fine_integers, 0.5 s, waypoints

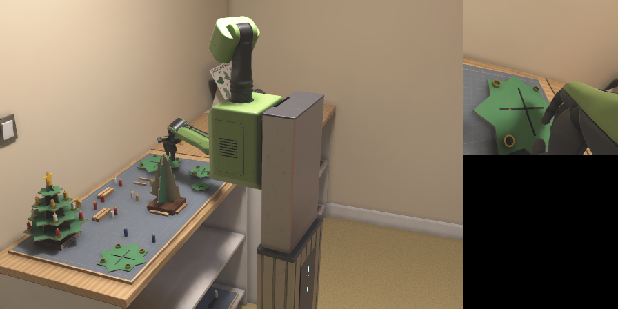R 645 -486 73, 6 -13 -99, 78 -61 13, 13, tips 17 27 106, 17 67 108, 6 44 74, -10 40 66. Base. Camera -565 1243 949, 43 -82 -38, -89 -46 -1
64526,-48596,7253,26967,13086,-28,1321,1704,2717,10638,1721,6720,10763,624,4356,7412,-1004,4033,6637,0,0,0

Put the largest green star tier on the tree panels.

65361,-46056,5330,28315,13077,-317,1302,1666,2630,10664,1682,6685,10827,597,4373,7349,-1002,4033,6647,-2,0,-1
